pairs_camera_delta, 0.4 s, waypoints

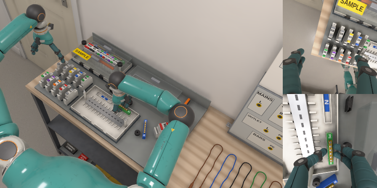R -90 62 1293, 2 50 86, 60 -70 39, 15, tips 0 -16 145, 12 16 146, -12 16 146. L -433 -181 1275, -6 60 80, 93 32 -17, 126, tips 0 75 145, 12 -74 147, -12 -74 147. Base. Camera 1126, 6 -59 -80

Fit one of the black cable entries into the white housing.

R: position x=+17 y=-14 z=-51 rotation rx=-0.9 ry=-5.0 rz=-7.3 grip=+17 thumb thumb_x=+0 thumb_y=-9 thumb_z=+1 index index_x=+0 index_y=+8 index_z=+0 middle middle_x=+0 middle_y=+8 middle_z=+0 | L: position x=+0 y=+0 z=+0 | base forward=+0 left=+0 turn_left=+0.0
